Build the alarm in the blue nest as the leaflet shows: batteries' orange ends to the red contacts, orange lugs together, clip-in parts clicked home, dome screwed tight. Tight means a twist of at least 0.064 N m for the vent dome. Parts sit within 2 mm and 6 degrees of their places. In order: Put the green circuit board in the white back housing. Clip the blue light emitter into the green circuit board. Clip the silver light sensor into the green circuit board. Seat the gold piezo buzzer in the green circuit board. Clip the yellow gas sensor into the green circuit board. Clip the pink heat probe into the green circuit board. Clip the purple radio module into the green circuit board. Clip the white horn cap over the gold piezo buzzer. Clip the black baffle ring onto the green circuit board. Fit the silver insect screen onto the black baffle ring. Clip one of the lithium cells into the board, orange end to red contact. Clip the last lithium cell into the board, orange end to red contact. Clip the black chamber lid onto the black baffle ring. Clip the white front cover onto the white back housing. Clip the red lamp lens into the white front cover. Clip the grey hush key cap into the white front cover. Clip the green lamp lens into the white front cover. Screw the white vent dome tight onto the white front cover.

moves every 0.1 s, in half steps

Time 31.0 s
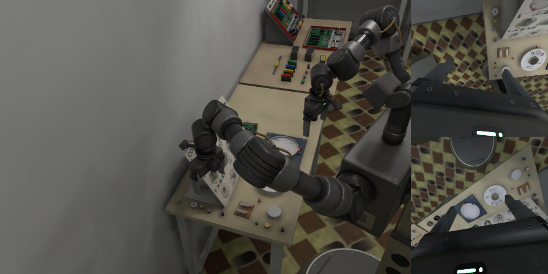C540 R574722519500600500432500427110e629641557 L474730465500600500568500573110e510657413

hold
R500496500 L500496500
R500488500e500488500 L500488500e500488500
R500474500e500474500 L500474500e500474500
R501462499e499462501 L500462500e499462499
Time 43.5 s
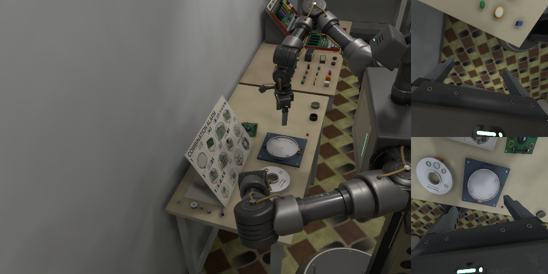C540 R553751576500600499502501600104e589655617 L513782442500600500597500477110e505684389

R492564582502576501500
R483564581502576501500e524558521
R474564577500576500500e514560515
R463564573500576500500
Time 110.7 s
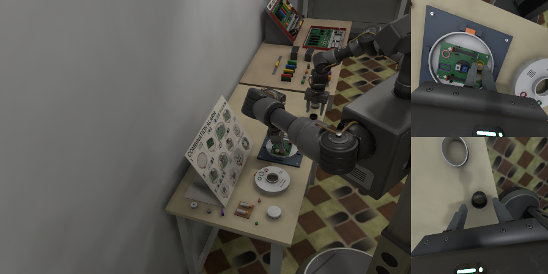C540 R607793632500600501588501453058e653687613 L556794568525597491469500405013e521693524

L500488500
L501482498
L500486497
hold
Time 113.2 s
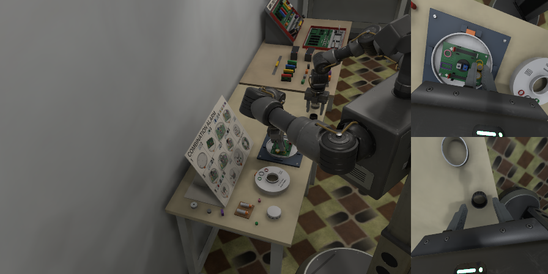C540 R607793632499600501588501453058e653687613 L556792568525597493469501405013e519692523

hold
hold
hold
L500504500499500502500
L500510500
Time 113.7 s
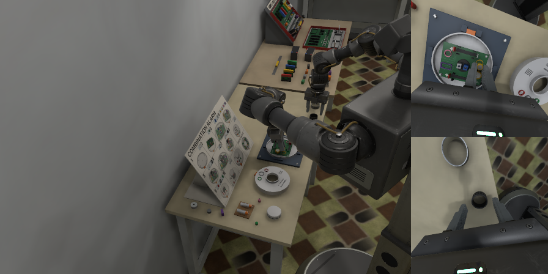C540 R607793633500600501588501453058e653687613 L556792568525597492469500405013e520692523

L500512500
L498510499
L498508499
L498508499
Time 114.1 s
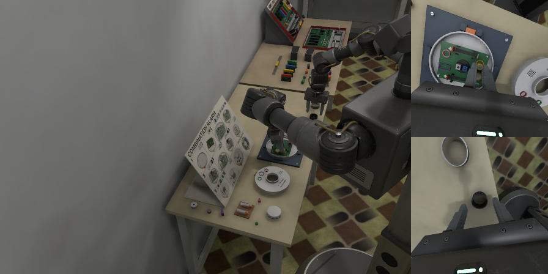C540 R607793633500600501588501453058e653687613 L556794568524597492469500405013e521693523

L500508500
L500510500
hold
hold
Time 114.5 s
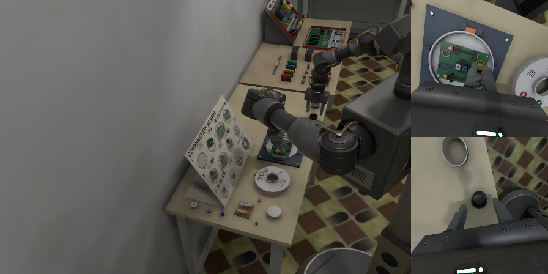C540 R607793632499600501588501453058e653687613 L556794568524597492469500405013e521693523

L500502500
L501496498
L500488500
L500482500
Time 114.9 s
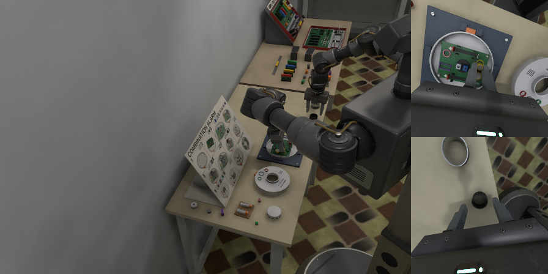C540 R607793633500600500588501453058e653687613 L556793568524597492469500405013e520693523

hold
L501494498
hold
hold
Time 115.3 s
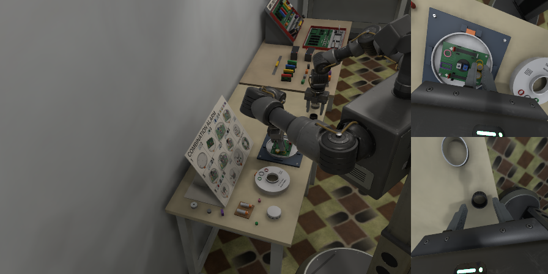C540 R607793633500600501588501453058e653687613 L556792568524597492469500405013e520692523

hold
hold
L503504500
L503510500
L503512500
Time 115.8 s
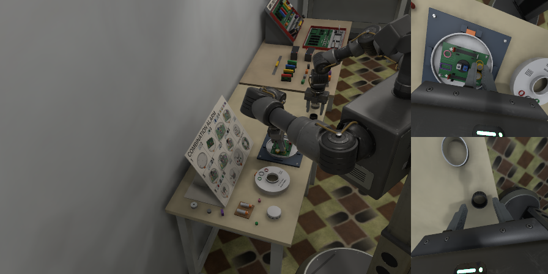C540 R607793633500600501588501453058e653687613 L556793568524597492469500405013e520692523

L500510500
L500508500
L501508498
L501508498
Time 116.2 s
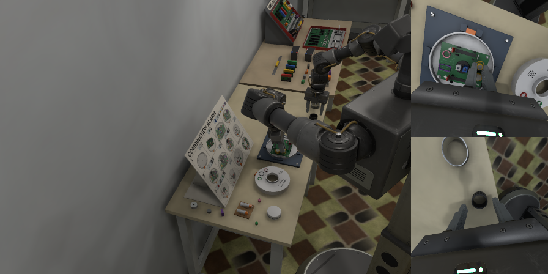C540 R607793633500600501588501453058e653687613 L556794568524597492469500405013e521693524

L501508498
L501510498498502499500
hold
hold
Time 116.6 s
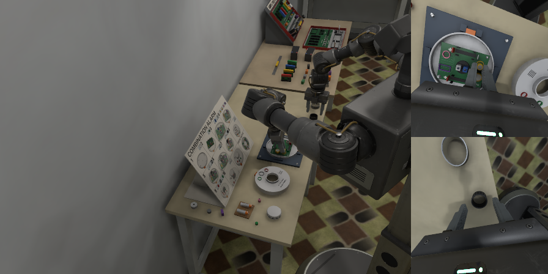C540 R607793632499600501588501453058e653687613 L556794568525597492468500405013e521694524

L501502498
L498494499
L500488500
L500482500
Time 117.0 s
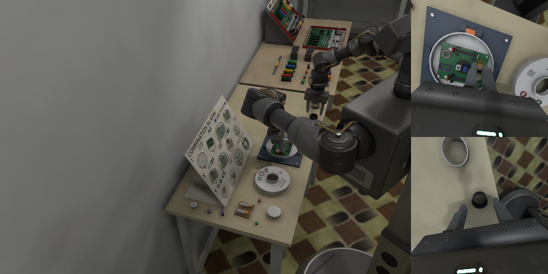C540 R607793633500600500588501453058e653687613 L556793568525597491468500405013e521693524

L501486498
hold
hold
hold
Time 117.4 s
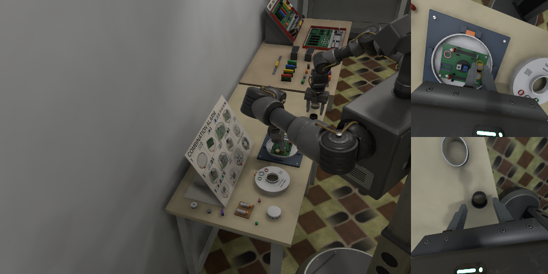C540 R607793633500600501588501453058e653687613 L556792568525597491468500405013e520692524

hold
hold
L500506497
L498510496502498501500
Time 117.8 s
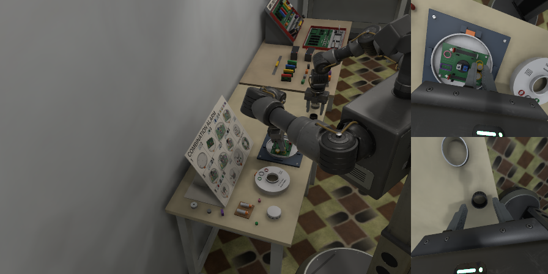C540 R607793633499600501588501453058e653687613 L556792567525597491468500405013e520692523

L497512498
L498510499
L500508500
L500506500
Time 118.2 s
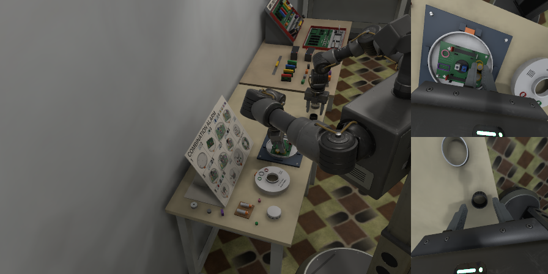C540 R607793633500600501588501453058e653687613 L556794567524597492469500405013e520694523

L500506500
L500510500
hold
hold
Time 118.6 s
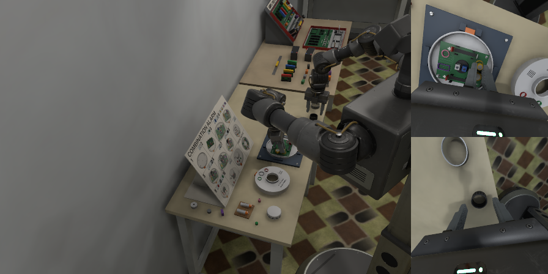C540 R607793632499600501588501453058e653687613 L556794567524597492469500405013e521694523

hold
L498502499
L498494499
L498488499
L500482500
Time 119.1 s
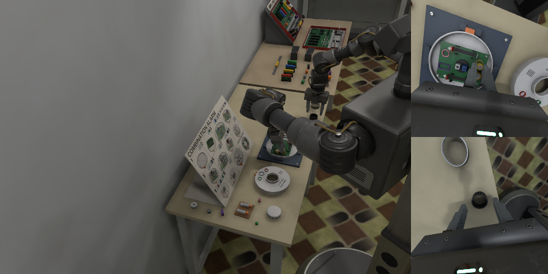C540 R607793633500600500588501453058e653687613 L556793567524597492469500405013e520693523

hold
hold
L501500498
hold
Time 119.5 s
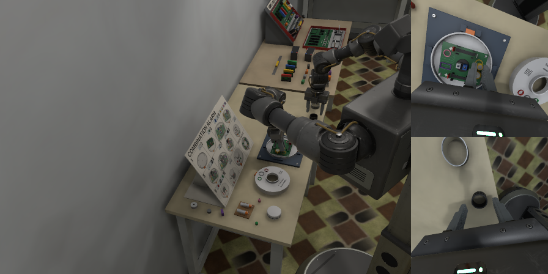C540 R607793633499600501588501453058e653687613 L556792567524597492469500405013e519692523

hold
hold
L502504501500500497500
L502508501499500494500
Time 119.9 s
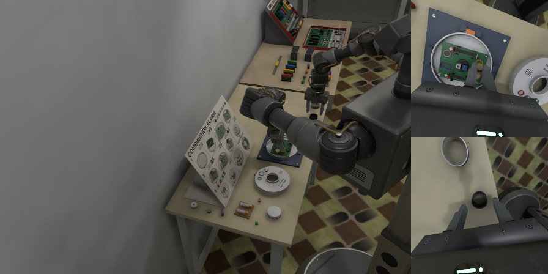C540 R607793633499600501588501453058e653687613 L556792567525596492469500405013e519692523

L503512500499500494500
L503510500499500494500
hold
hold
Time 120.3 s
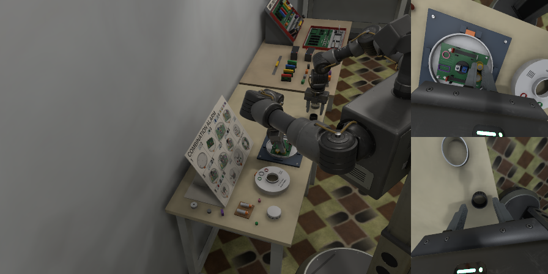C540 R607793633500600501588501453058e653687613 L557794567528596491469501405013e520694523

hold
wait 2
L498504499
L498508499
L500510500
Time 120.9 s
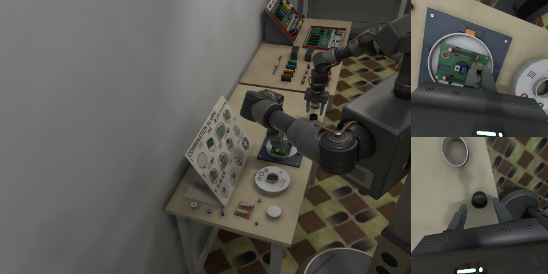C540 R607793633500600501588501453058e653687613 L556795567528596491469501405013e520695523

L500508500
hold
hold
L500510500
L501514498
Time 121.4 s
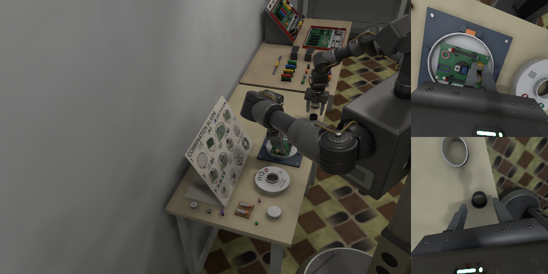C540 R607793632499600501588501453058e653687613 L556795567529595491469501405013e520695523

L503518500
L503522500
hold
hold
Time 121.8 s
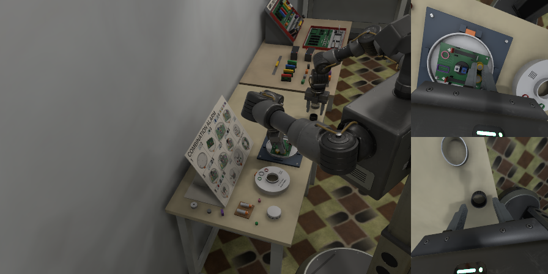C540 R607793632499600501588501453058e653687613 L557795567529595491469501405013e521696523

R500502503 L500510500e502498504
L500500500
L500496500
L500494500
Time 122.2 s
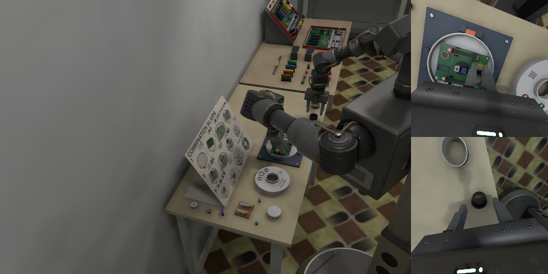C540 R607793633500600500588501453058e653687613 L557795568528596491469501405013e520694523

R498498499 L498494499
hold
hold
hold
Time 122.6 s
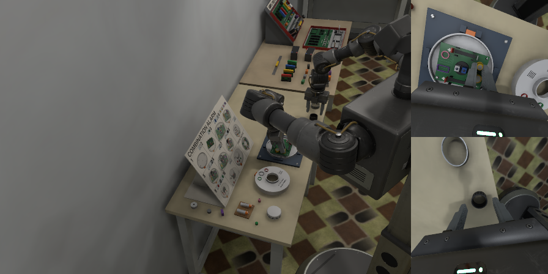C540 R607793632500600501588501453058e653687613 L556794567528596491469501405013e520694523

hold
L500502500
L500506500
hold
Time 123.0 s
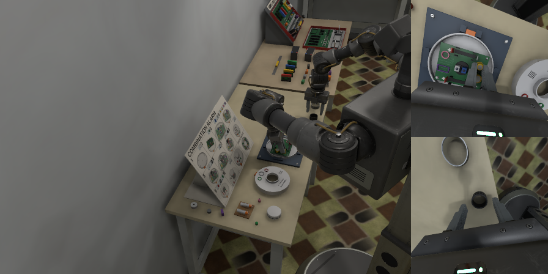C540 R607793633500600501588501453058e653687613 L557795567528596491469501405013e520694523

L498504499500500500510
L498502499500500500506
L500502500
hold
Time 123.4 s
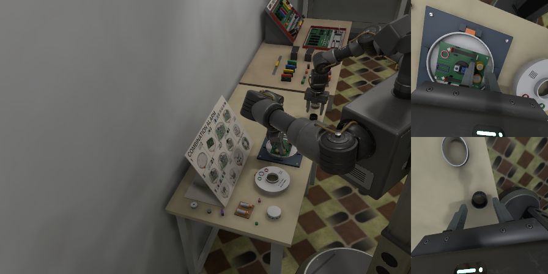C540 R607793633500600501588501453058e653687613 L556796567528595491469501405018e520695523

hold
hold
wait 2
L498490499
L498476496
